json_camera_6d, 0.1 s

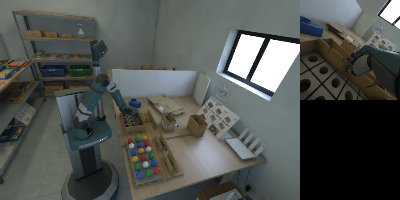R -154 170 1488, -3 70 72, 85 -36 38, 0, tips 15 39 124, 24 54 125, 5 50 124. Base. Camera 1761, 10 -86 -51
{"arm": {"position": [-0.154, 0.170, 1.488], "rotation": [-0.523, -0.623, 0.582, 0.852, -0.356, 0.385], "gripper": 0.000, "thumb": [0.015, 0.039, 0.124], "index": [0.024, 0.054, 0.125], "middle": [0.005, 0.050, 0.124]}, "base": [0.000, 0.000, 0.000]}

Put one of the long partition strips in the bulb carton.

{"arm": {"position": [-0.155, 0.171, 1.488], "rotation": [-0.523, -0.623, 0.582, 0.852, -0.353, 0.388], "gripper": 0.000, "thumb": [0.014, 0.056, 0.117], "index": [0.023, 0.048, 0.123], "middle": [0.005, 0.041, 0.119]}, "base": [0.000, 0.000, 0.000]}
